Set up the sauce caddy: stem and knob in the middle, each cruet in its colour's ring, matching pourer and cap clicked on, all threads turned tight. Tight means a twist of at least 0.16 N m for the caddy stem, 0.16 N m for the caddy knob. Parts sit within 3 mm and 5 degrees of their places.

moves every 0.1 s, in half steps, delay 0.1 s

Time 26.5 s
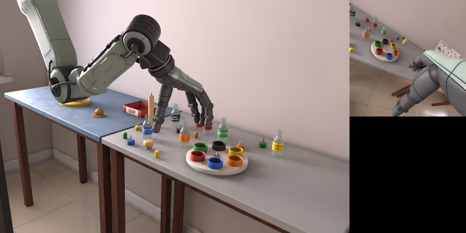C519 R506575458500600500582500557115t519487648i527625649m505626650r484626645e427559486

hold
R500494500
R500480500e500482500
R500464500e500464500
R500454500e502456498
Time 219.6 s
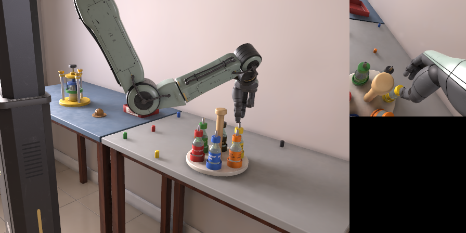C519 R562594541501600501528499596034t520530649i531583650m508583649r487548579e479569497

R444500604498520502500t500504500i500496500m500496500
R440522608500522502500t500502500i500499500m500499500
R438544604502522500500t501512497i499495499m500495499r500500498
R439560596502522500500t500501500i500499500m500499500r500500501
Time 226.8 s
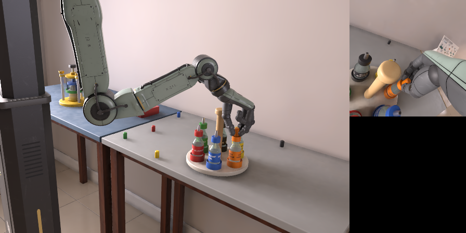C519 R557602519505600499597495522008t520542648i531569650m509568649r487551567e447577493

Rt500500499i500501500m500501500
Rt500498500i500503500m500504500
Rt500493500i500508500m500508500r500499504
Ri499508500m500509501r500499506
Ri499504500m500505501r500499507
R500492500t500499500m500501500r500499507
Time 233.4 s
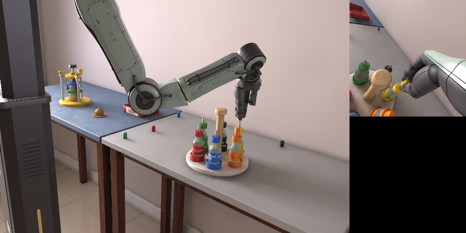C519 R563593537501600505526495596004t520543648i531566650m508567650r487552568e480568496

R500526500502500500500
R500534500
R500538500
R500538500
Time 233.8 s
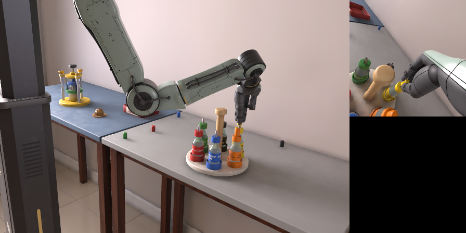C519 R563598537501600507525493596004t520543648i531566650m508567650r487552568e479569495

R498536500
R498546500
R500542502
R498536500
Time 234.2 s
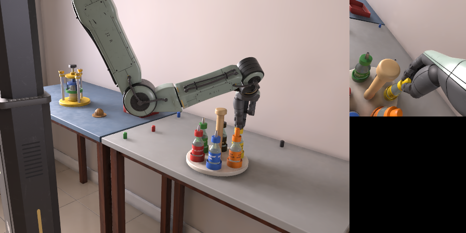C519 R564603537502600508525492596004t520543648i531566650m508566649r487552568e477569495

R498524500
R498508500
R500494500
R500482500
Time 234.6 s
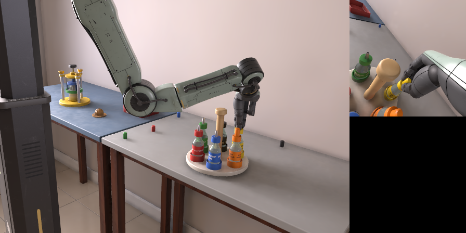C519 R563603537501600507525492596004t520543648i531566650m508566649r487552568e477570495

R498480500
hold
hold
hold
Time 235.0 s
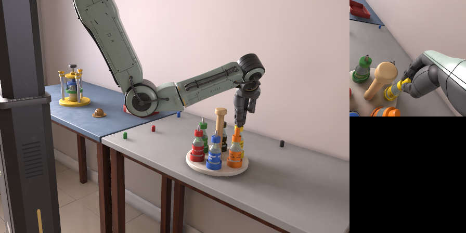C519 R563600537501600507525493596004t520543648i531566650m508566649r487552568e478569495

hold
hold
hold
R500510500t501513496i499493498m499494497
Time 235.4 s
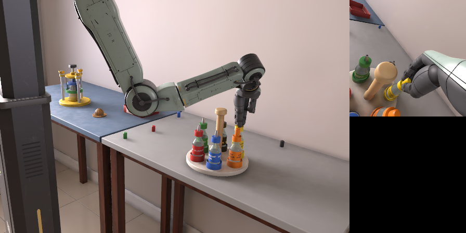C519 R563600537501600507525493596004t520543648i531566650m508566649r487552568e478569495

R500518500t500501500i500499500m500499500
R500514500t500499500i500501500m500501500
hold
Rt500500499i499501500m500501500
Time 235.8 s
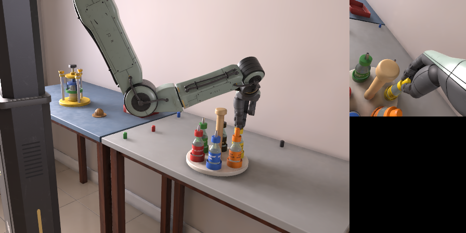C519 R564602537501600507525493596007t520541649i531567650m508567650r487552568e478569495

Rt500500499i499501500m500502500
Rt500496500i500505500m500506500r500500501
Rt500493500i500510499m500510500r500498505
Ri500508499r500497508
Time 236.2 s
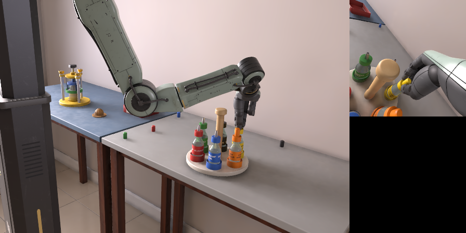C519 R563603537501600507525493596014t520538648i531571650m508571649r487552568e477569495

R500496500t500498500i500503500m500503500r500497508
R500478500t500502500r500499506
R500462502
R495462509r500500502
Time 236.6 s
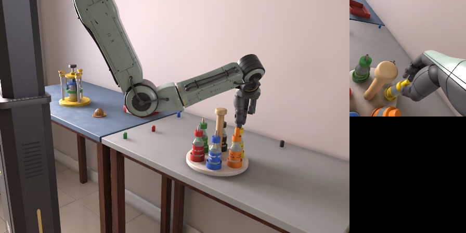C519 R563599537501600507525493596022t520535648i531576650m508576649r487549578e478569495

R487470523498502502500t500499500i500501500m500501500
R468476551496504502500
R449480579494506501500r500500501
R431490593492506501500i500501500
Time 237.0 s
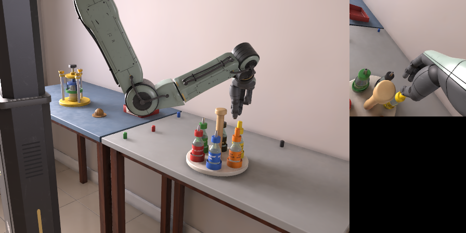C519 R558593545500600505528496596023t519535648i531577650m508577649r487549579e477569498

R421502594494506501500
R410520585496504500500
R405534572498502500500
R402544564
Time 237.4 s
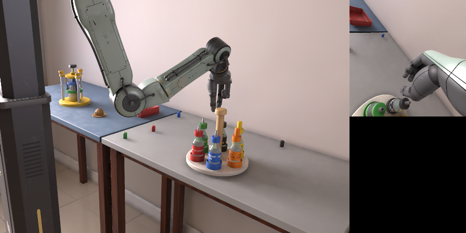C519 R540595565501600499531501595024t519535648i531578650m508577650r487549580e466573503

R403548562502502500500
R403552560
R405552560
R405550562
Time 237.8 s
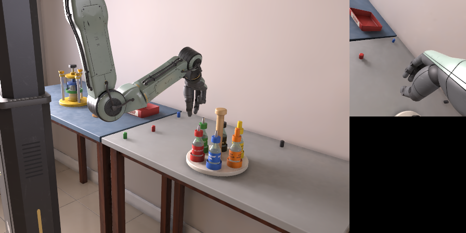C519 R518606578501600499533501595024t519535648i531578650m508577650r487549580e450576500

R404550564502502502500
R406550566
R408548568502502500500
R412548569
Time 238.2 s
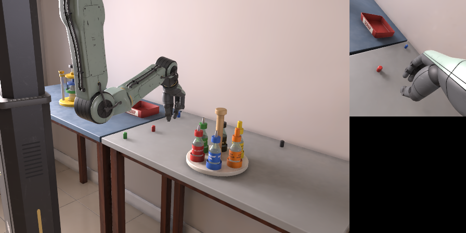C519 R497617593500600499534501594024t519535648i531578650m508577650r487549580e442577496

R419546563
R438536549
R462526532
R484514514
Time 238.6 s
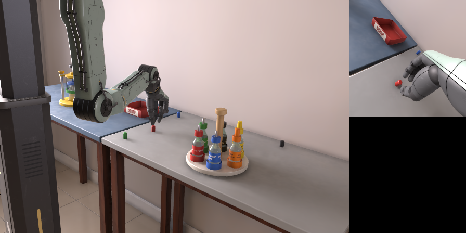C519 R481626605501600499534501594024t519535648i531578650m508577650r487549580e440577497

hold
hold
R500500500
hold
